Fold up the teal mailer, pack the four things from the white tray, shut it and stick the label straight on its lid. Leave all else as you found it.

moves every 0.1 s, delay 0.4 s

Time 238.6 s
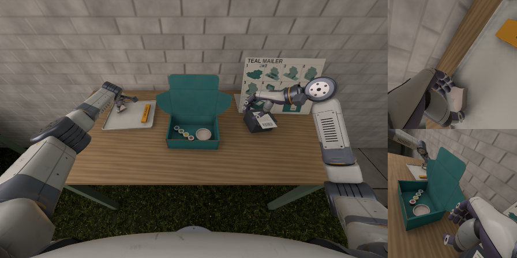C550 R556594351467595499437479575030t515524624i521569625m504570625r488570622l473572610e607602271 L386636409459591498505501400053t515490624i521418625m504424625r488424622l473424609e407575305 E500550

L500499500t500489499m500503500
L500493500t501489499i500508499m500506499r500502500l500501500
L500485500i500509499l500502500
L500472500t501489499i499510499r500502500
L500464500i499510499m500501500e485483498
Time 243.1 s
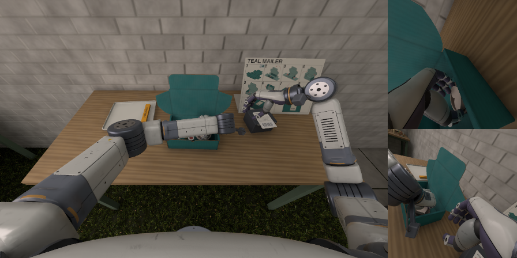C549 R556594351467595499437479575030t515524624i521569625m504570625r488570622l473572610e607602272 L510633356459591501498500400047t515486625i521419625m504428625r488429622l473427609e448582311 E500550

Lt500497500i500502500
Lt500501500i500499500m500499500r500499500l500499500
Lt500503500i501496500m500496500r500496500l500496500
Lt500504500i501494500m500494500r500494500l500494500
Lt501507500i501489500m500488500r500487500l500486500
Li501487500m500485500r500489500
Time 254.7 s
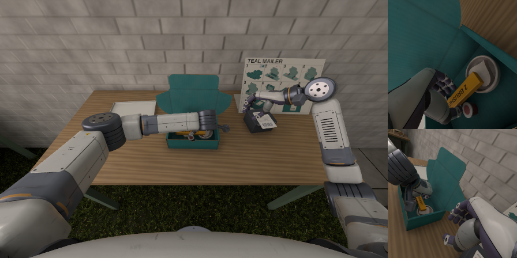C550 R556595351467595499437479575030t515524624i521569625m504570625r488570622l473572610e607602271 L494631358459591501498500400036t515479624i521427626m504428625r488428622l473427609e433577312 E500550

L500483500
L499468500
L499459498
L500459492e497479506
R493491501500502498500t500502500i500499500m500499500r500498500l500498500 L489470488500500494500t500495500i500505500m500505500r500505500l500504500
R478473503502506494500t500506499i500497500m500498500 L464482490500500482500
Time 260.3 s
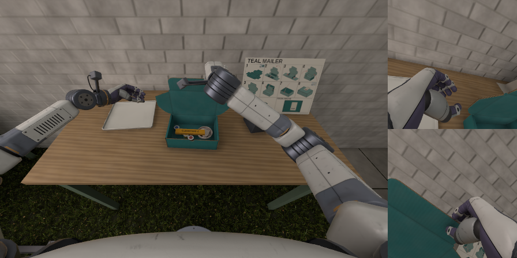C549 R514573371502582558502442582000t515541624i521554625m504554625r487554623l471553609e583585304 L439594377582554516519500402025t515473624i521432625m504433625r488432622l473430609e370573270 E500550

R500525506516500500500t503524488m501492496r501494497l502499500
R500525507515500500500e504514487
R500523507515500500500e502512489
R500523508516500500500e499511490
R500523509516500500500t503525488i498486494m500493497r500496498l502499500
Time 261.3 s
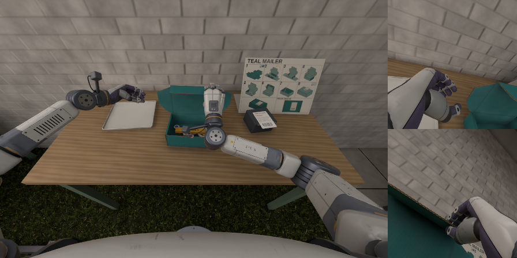C549 R514584373502528596501404528000t516541624i523554625m504554625r487554622l472552609e591601289 L439594377582554516519500402025t515473624i521432625m504433625r488432622l473430609e370573270 E500550

R498504477500500500500e506504492
R498499463496500501500e512505487
R499498461494500501500t502520491i498489495m501493497r501497499l500499500e512506486
R500495476489501500500t501507498i499496499m500498500r500499500
R500490492483501500500t500499500i500501500m500502500r500501500l500501500
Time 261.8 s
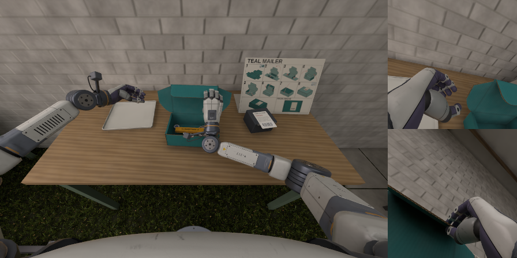C550 R514589373502504600499400504000t516541624i523554625m504555625r487554622l473551609e587604288 L439595377582554516519500402025t515473624i521432625m504433625r488432622l473430609e370573270 E500550

R500486496482500500500t500497500i500504500m500504500r500503500l500503500
R500485488485500501500t500496500i501505500m500506500r500506500l500505500
R500482477488500500500t499489500i500511500m500510500r500511499l500516500e501498501
R499481471490500500500t499491500i500510499m500507500r500508499l498513500e500499502
R500487479494500500500i498508499l500509500
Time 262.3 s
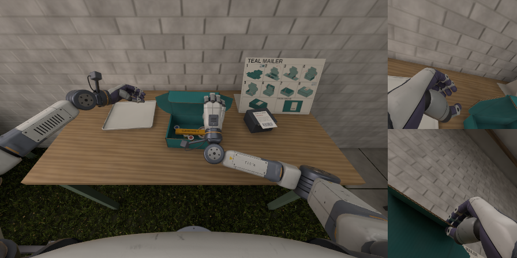C550 R513585360503521598500402521001t516539624i523555625m504556625r487555622l473551609e592606283 L439595377582554516519500402025t515473624i521432625m504433625r488432622l473430609e370573270 E500550

Ri498501500l500504500
R500500500
hold
Ri500498500
Ri500499500
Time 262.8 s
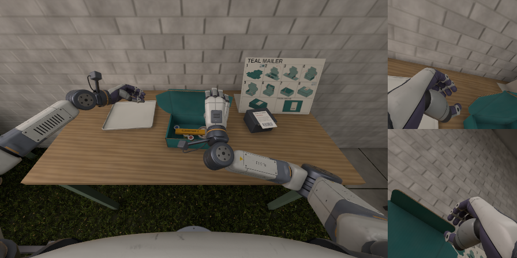C550 R513578350502538593500407538022t515529624i522568625m504565625r487565621l472566609e592605284 L439594377582554516519500402025t515473624i521432625m504433625r488432622l473430609e370573270 E500550

hold
R500499500
hold
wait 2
R524504499490492503500t500497500i500502500m500502500r500502500l500502500 L503500500
R547508498481483506500e574461470 L506500500
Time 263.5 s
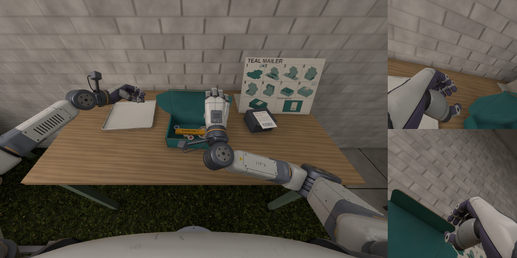C550 R513578350502538593501407538021t515529624i521565625m504565625r487565621l473568610e592605283 L439594377582554516519500402025t515473624i521432625m504433625r488432622l473430609e370573270 E500550

R561509497476479508500e592439456 L509499500500501500500
R559509497475479509500e582428448 L509499499
R553510502474483514500e562431449 L506501500
R546511508474489518500e541441458 L505501500
R542512513474494521500 L506501501
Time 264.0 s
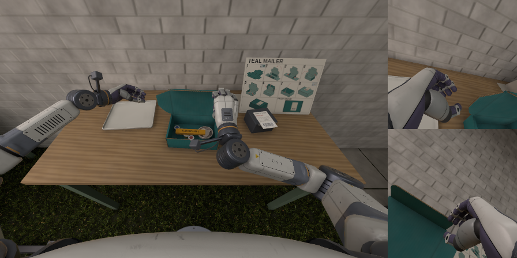C550 R522580349491549587499413549025t515527624i521567625m504567625r487567621l473569610e607598278 L440595377582554516519500402025t515473624i521432625m504433625r488432622l473430609e371573270 E500550

R539511516475497522500 L507500501500501500500
R533511517477499521500 L507500501
R528510517479500520500 L506500501
R520511523480501519500 L505501500
R511511532481501520500 L505501500
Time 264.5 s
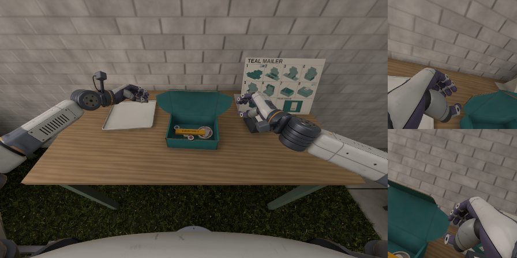C550 R546586351455573552502442582026t515526624i521567625m504567625r487567621l473570610e634568256 L444595377582554516518500402025t515473624i521432625m504433625r488432622l473430609e371574271 E500550

R500511539482501520500e489503533 L505500501
R483510538484502517500e483507541 L506501501
R468508533487502513500e479513542 L506501500500501500500
R473505519493501508500 L504500500
R488502507
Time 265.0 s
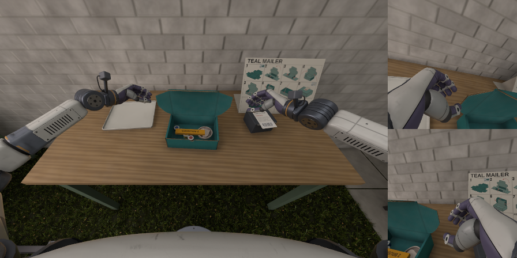C549 R557592361429566526516479596026t515526624i521567625m504567625r487567621l473570610e635561258 L447595377583554515518500402025t515473624i521432625m504433625r488432622l473430609e372575273 E500550

L501499499
hold
hold
hold
hold
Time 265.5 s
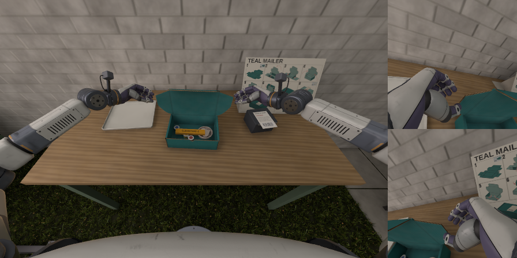C550 R548594374418554517520500598026t515526624i521567625m504567625r487567621l473570610e628565272 L449595377583554514517500401025t515473624i521432625m504433625r488432622l473430609e373575274 E500550

hold
hold
R490500501t500502500i500499500l500499500 L510500501t500498500i500501500m500501500r500501500l500501500
R479500502t501507499i500497500m500498500r500497500l500497500 L520500502500501500500t501494499i499503499m500502499r500503500l500503500
R473500502t500501500i500499500m500499500 L526500502t500499500i500501500m500501500
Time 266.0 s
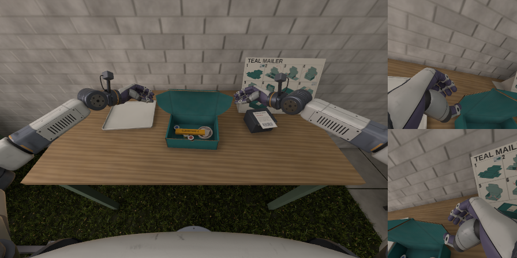C550 R548594374418554517520500598026t515526624i521567625m504567625r487567621l473570610e628565272 L449595377583554514517500401025t515473624i521432625m504433625r488432622l473430609e373575274 E500550

R477500502t501506499i500497499m500498499r500495500l500495500 L523500502t500495499i500503500m500502500r500506500l500506500
R485500501t500502501i500496500m500495500r500496500l500494500 L515499501t499498501m500504501r500505500l500505500
Rt500502501r500496500l500494500 Li500504500m500505500r500505500l500506500
Rt499501501r500496500l500494500 Lt500499501i500504500m500505500r500505500l500506500
Rt499504500i500496500m500496500r500496500l500494500 Lt500496500i500504500m500506499r500505500l500506500
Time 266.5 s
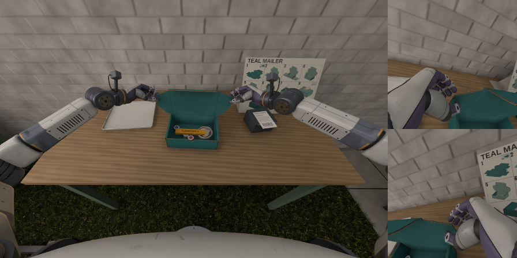C550 R540594374418554517520500598021t515529624i521565625m504566625r487565621l473567610e626567275 L457595378583554513516500401021t515470624i521434625m504434625r488435622l473432609e375576277 E500550

Rt500505500i500496500m500495500r500496500l500494500 Lt500495500i500504500m500505500r500505500l500506500
Rt500505500i500496500r500495500l500494500 Lt500495500i500504500m500505500r500505500l500506500
Rt500504500i500495500m500495500r500495500 Lt500495500i500504500m500505500r500505500
Rt500505500i500495500m500495500r500495500 Lt500495500i500504500m500505500
Rt500501500i500495500m500495500r501501500 Lt500500499i500504500m500504500r500501499
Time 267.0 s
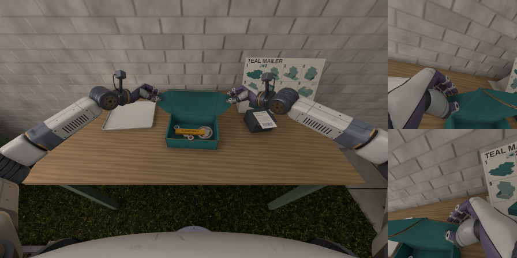C550 R538594375418554517520500598011t515534624i521560625m504560625r487558621l472558610e624568277 L459594378583554513516500401010t515466624i521440625m504442625r488443622l472442610e377577279 E500550

Rt500501500i500496500m500498500r501499500l500499500 Li500505500m500501500r500500499
Rt501508497i500498499m500499499r501498499 Lt500498499m500501499r500501499l500501500
Rt501515494i499495497m500498498r500498499 Lt501489498i500502499m500502499l500503500
Rt502519493i499494497m501496498r500498499 Lt501483495i499504497m501504498
R500500499t502517494i499493497m501496498r500497499 L500501499500499500500t502480493i499506497m501505498r500502499
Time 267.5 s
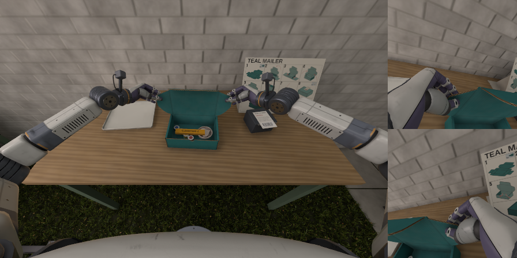C550 R538594375418554517520500598001t515537625i521553626m504554626r487555622l472553610e624568277 L459594378583554513516500401001t515463625i521446625m504448626r488447622l473447610e377577279 E500550

R498501494499507500500i500492497m501495498l500499500 L502501495500492500500i499507496m501506497
R497501489499515499500t501515494e497525491 L503501491500485501500t501483494r501503499
R496501487500520500500e493536489 L504501488500482500500e504521490
R493501486500522500500e487539493 L506501487500481500500i500507497e510530491
R489501484500525500500 L509501484500480499500
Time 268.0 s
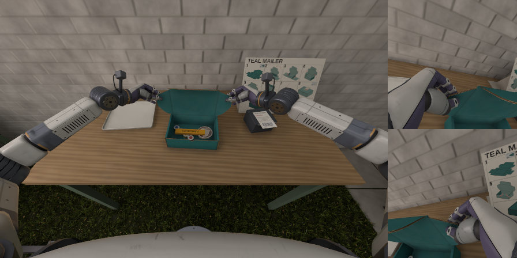C550 R537594374418555517520500598000t515541624i521554625m504554625r487555622l472552610e624568277 L459594378583554515517500401000t515460624i521447625m504447626r487447621l473450610e377577278 E500550

R485501482500524501500 L512501483500481499500
R483501483500518501500m500494497r501495498 L514501484500485499500
R482502486500513501500 L515502487500489499500
R480502488500511501500 L517503488500491500500
R479503490500510500500i498490496m500495498r500499500 L519503489499491500500
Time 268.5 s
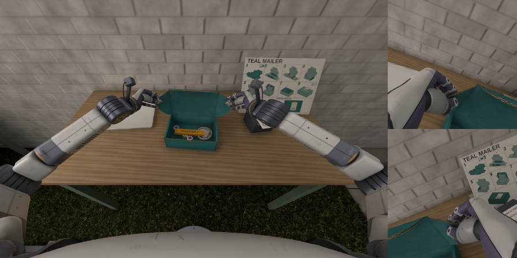C550 R535594368431556546555499584000t515541624i522553625m505554625r487555622l472551610e620583274 L461595372573555540548501412000t515460624i521446624m504447625r488448621l473450610e379588274 E500550

R479503494500509500500 L521503491499492499500t499485494i499509497m500507497
R480504495500507501500 L521504492499494499500
R480505495499504501500e480509511 L520505492500497499500
R482510490e489506504 L516510488t498486495m501511495
R486516483e498508495 L511517482t500483493i500515495m501510495
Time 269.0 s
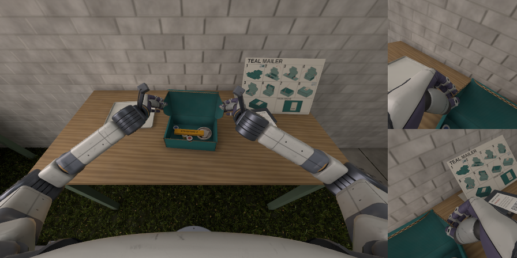C550 R530595363442555560572499570000t516541624i521556626m504553625r488551620l472551610e609594279 L466595367564555554564501423000t517459624i521443625m504446626r488450621l473450610e388598275 E500550

R489524477e503511486 L508524476e492506483
R493529477e506511482 L506528476
R495530481e508508481 L505528480497505499500
R497531485498495501500e511506481 L503529484497506499500
R499530489498494501500t501516494i500485495m500492496r500499500 L502527488498507499500
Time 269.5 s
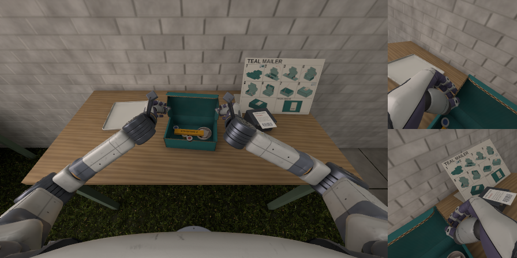C549 R525597357449554567579498562003t518541624i520560627m504558627r488551621l472551610e602599282 L469598361558554562572503431005t517460624i522437627m504442628r488450621l473450610e394603276 E500550

R502530491497494500500 L501527490497507499500
R502528493496495500500 L501524493497506499500t497485495
R500516497498496500500 L501514497
Rt498508497i499491497m500499500 Lt499496498i499508497m500501500r499499500l500498500
Rt499509496i499490496r500499500l500502500 Lt500495497l500497500
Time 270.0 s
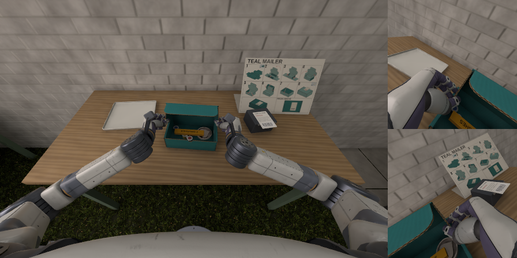C549 R525606349447553566577498564004t523540624i521561627m504557626r488551621l472551610e606603273 L468607353560553560570503428003t520458624i523437627m504442627r488450621l473450610e389605266 E500550

R500500500 Lt500493497i498509497
Rm500499500 Lt500492497m500502499
Rr500499500 Lt500491496i499510497
L500500500t501490496
L501499500t499499499i500505498m500500501r500499501
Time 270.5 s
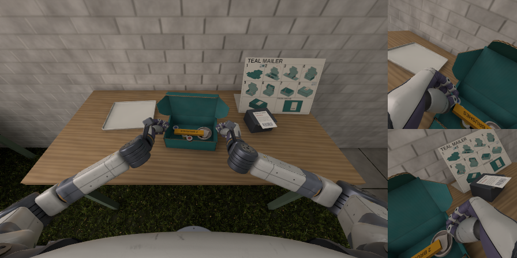C550 R525613346444555562574500567000t517546622i521555626m504550623r488550621l472552610e609603269 L468613350563554556566500425000t517453622i522444625m504451624r487449621l473448609e386605261 E500550

R501500501t499500500i500495499m500502501r500501500 Lt499504501i500502499m500499501
Rt498496501i500498499m500503501 Lt499504501
Lm500499500
hold
Rt500503499i500496499m500499500 Lr500501500
Rt501510496i500493498m500497499
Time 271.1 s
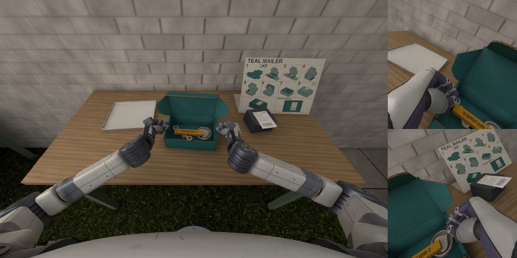C550 R525613347444555562574500567000t517546622i521556626m504550624r488549621l472553610e609603269 L469613350563554556566500425000t516454622i521444625m504451625r487448621l473447610e386605261 E500550

R500501500t502514495i499491497r500499500 Lt499500500i499503499
Rt501508497i499494498m500499499 L501500500
Rt500498501i500499500m500501501r500501500
Rr500501500
hold
Rr500501500
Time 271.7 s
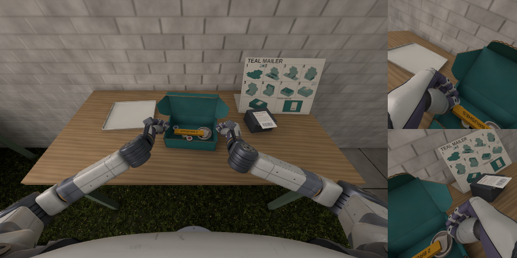C550 R526613347444555562574500567000t515545622i521554625m504551624r488550621l472553610e609603269 L469613350563554556566500425000t516456623i521445625m504450624r487449622l473447610e386605261 E500550

Rt501507497i499495498m500498499r499500500
R502499500t501509497i499494498r500499500 L498499500499501500500m500499500
R509494502500498501500t501502499i499499499m500503500r500504501l499505500 L491494503499502500500t499505501i500498500m500495501r500496500l499495500
R517490503500497501500t501489501i500510501m500510500r500511501l500508500 L482490506500504501500t499513502i500492500m500489501r500489500l499489500
R521487504500496501500t500482502i500514501m500516502r500516501l499514500 L478488508500505501500t499517502i500489501m500485501r500484501l499488500
R521487503500496500500t500484502i500512500m500512500r500511500l500511500 L477488508500505500500t500513501i500490500r500489500l500489500
R520487504500496500500r500508500l500509500 L478488508500504500500m500493500r500493500l501492500
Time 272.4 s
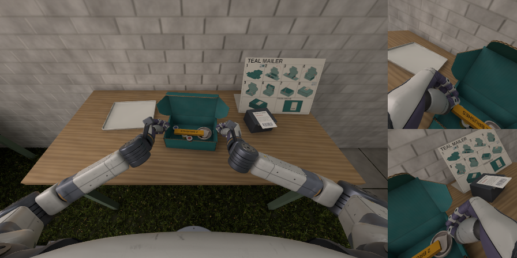C550 R526613347444555562574500568000t515545622i521553625m504552625r487550621l472553610e609603269 L468613350564554555565500424000t516456623i521445625m504450624r487449622l473447610e386605261 E500550

R520487505500496500500e521475492 L478488508500504500500m500497500
R517486508500497500500e518478495 L482486510500504500500
R514484511500498500500e512481500 L486483513500503500500
R509484514 L492483516
R504484517500499500500 L498484518
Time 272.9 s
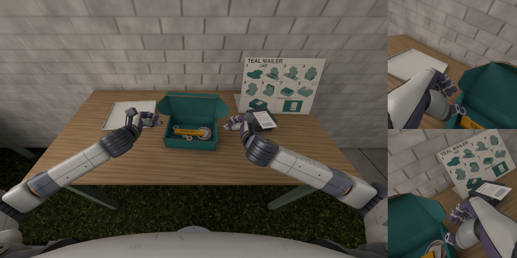C550 R536607349439554558569500572024t515527624i521567625m504567625r487567622l472569610e619593264 L457607354567555550559500420024t515473625i521433625m504434625r487433622l472431610e376594259 E500550

R493490518 L510489518e510501521
R484494519t500502500r500498500l500498500 L518494518t500498500m500501500r500502500l500502500
R480498519t500507499i500497500m500499500 L522498518t500493499i500502500
R481499517t500506500i500495500m500496500r500494500l500494499 L519499516t500494500i500504500m500505500r500506500l500505500
R489499510t500505500i500495500r500494500l500494499 L512499509t500495500i500504500m500505500l500505500
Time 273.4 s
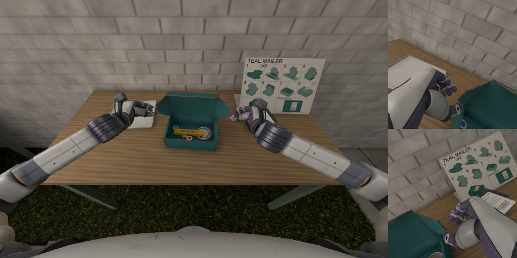C550 R541599355437554556567500575025t515527625i521567625m504567625r487568622l472570610e624585265 L453599361569555547557500417025t515473625i521432625m504433625r487432622l473430610e373587262 E500550

R496499503t500503500i500495500m500496500r500494499l500494500 Lt500497500i500504500m500505500r500506500l500505500
Rt500504500i500495500m500496500r500494499l500495500 L501499500t500496500i500504500m500505500r500506500l500506500
Rt500504500i500495500m500496500r500494500l500495500 Lt500496500i500504500m500505500r500506500l500506500
Rt500504500i500495500m500496500l501495500 L500500500t500496500i500505500m500506500r500506500l500506500
Rt500504500i500495500m500496500r500495500l501495500 Lt500496500i500505500m500506500r500506500l500506500
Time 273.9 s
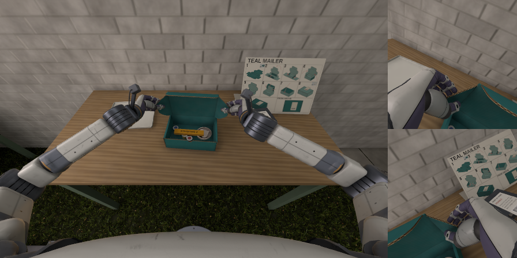C550 R533598362437555556567501575016t515533624i521563625m504564625r487563622l472565609e616589274 L461598368569555547557500417016t515467624i521436625m504437626r487437622l473434610e381591272 E500550

Rt500504500i500494500m500496500r500495500l500495500 Lt500496500i500505500m500506500r500505500l500506500
Rt500499500i500495500m500495500r500499500l500496500 Lt499500500i500505500r500501499
Rm500495500 Li500505500m500501499
Rt500500499i500498499m500495500 Lt500496499i500501500m500502499r501502499l500503499
Rt500507499i500496499m501500500r500498499l500496500 Lt501488496i500503498m500503498r501501500
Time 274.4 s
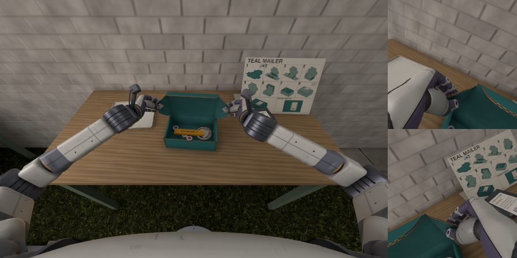C550 R533597363437554556567500575004t515538625i521555626m504558625r487555622l473556609e616589275 L462598368569555547557500418003t515462625i521443625m504445626r487446622l473444610e381591272 E500550

Rt501514496i500494498m500500499 Lt502482494i500505497m500505498l500502500
Rt502519493i499491496m500498498r501497499 Lt502480493i500507497m500506498r500502499
R499500500500501500500t502519493i499490496m500496498 L501500500m501506497
R496500499500504500500i499489496 L504500498500497500500t502482493i499507497m501507497r500503499
R492500497500508500500 L507500496500493500500
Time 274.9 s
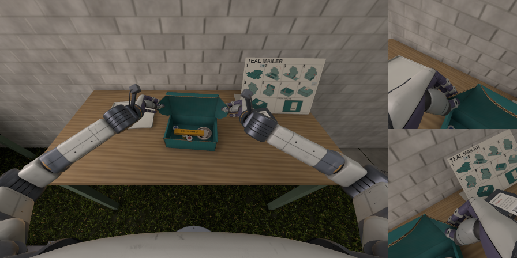C550 R533597363437554556567500575001t515536625i521552626m504553625r487554622l473552609e616589275 L462598368569555547557500418000t515462625i521447625m504447626r488447622l473449609e381591272 E500550

R487500495500512500500i499488495 L510499495500490500500
R483500494500514500500i498487495e469517519 L513499495500489500500
R481499495500514500500e466516521 L515500495500489499500
R481499497500513500500e466514520 L516500495500489499500t501484494i499510496
R482500499500511501500e468512517 L517500496500490499500
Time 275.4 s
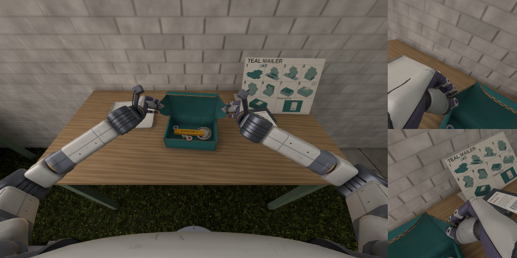C550 R532597362441554559571500571000t515539624i522552626m504553625r488553622l473549609e613592276 L463598368567555550560500420000t516460624i521446625m504447626r488448621l473450609e383593273 E500550

R482500500500508501500t500515494 L518500497500492499500t500485494i500510496
R483501500500504501500 L517501497500496499500
R485501499500501500500 L515502497500499499500t498486495
R487502499t498514495m501494497 L514502497
R488502499t499516494i499482494m501494498 L513502498499503498500
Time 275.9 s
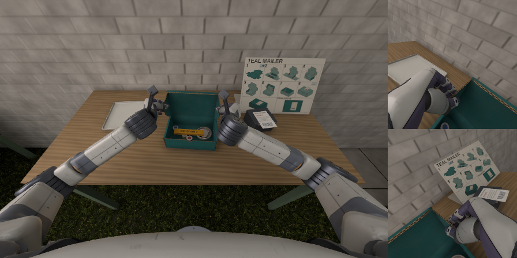C550 R526597361458554573587500549000t517540624i521556627m504554625r488551621l473549609e597599285 L468597366553555564577501436000t517459624i520443626m504445626r488450621l473450609e394600279 E500550

Lt499484494
hold
hold
L510503499
R491504499 L510504497
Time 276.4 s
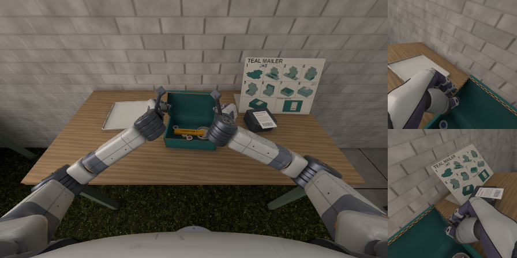C550 R523597361464554576590499544002t518541624i520560628m504557626r488551621l473549609e591601288 L470597365548556568581501441002t518458624i521439626m504442628r488450621l473450609e400603282 E500550

R490505496 L510505494e498500498
R490508492499496502500 L510508491e496501495
R490510490 L509510489e496502493
R491513488t500514495m500490495 L508512487
R491515487 L508514486
R492517487 L507516486
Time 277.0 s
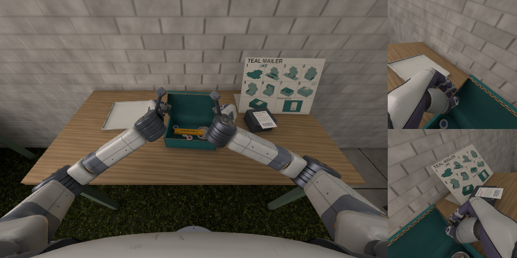C549 R523597360464554576590499544003t518542624i520561628m504558627r488551621l473549609e590601288 L470598364548555568581502441002t518457624i521438627m504441628r488450621l473450609e400603281 E500550

R493516489 L507516488
R493512493 L507513493
R494508498 L507508497
hold
Rt503515494i500477493
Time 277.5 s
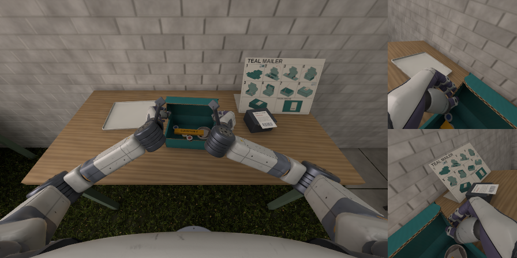C549 R522602354464553576590499544004t516541624i520563628m503558627r488551621l473549609e591604285 L470602359548554569581502441004t516457624i522436627m504440629r488450621l473450609e398606277 E500550

Lt502486494
R494507499 L507509498
R495513494e505501495 L506515494
R495518491498495501500 L504520490498505499500
R496520492498493501500 L502521491498507499500
R498519493498492501500 L501521492497508499500e484496487
